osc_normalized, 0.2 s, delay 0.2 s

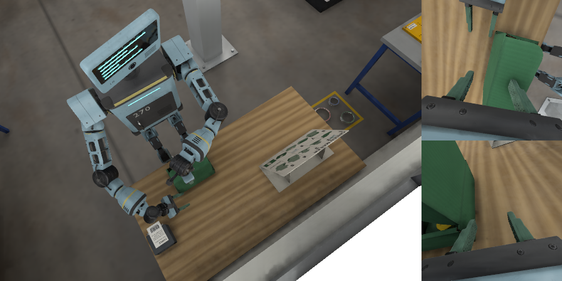R 527 -111 62, 1 82 -57, 100 -2 -1, 60. L 473 -24 248, -2 0 -100, -100 2 2, 69. Base. Camera 823 -4 1435, -35 14 -93, 53 84 -7

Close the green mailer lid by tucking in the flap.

[-0.025, 0.003, 0.002, 0.000, 0.000, 0.000, -0.09, 0.000, 0.000, 0.000, 0.000, 0.000, 0.000, -0.24, 0.000, 0.000, 0.000]
